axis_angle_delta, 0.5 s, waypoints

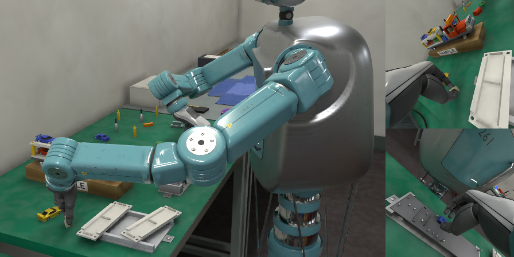R 314 -29 63, 0 0 -100, -93 36 1, 20, tips 15 29 124, 24 64 126, 6 64 125. L 620 295 29, 0 0 -100, -50 87 0, 2, tips 15 -35 125, 16 -60 125, 6 -43 74. Base. Camera 308 1164 589, 2 -93 -36, -100 -2 1

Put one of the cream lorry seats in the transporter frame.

right position: 5.1 -1.5 2.2; rotation: 0.00 -0.01 -1.00 30.1; gripper: 2.0; thumb: 0.0 0.0 0.0; index: -0.1 0.1 0.0; middle: 0.0 0.0 0.0
left position: 0.0 0.0 0.0; gripper: 0.0; thumb: 0.0 -0.8 0.0; index: 0.1 0.7 0.0; middle: 0.0 0.0 0.0
base: 0.0 0.0 0.0
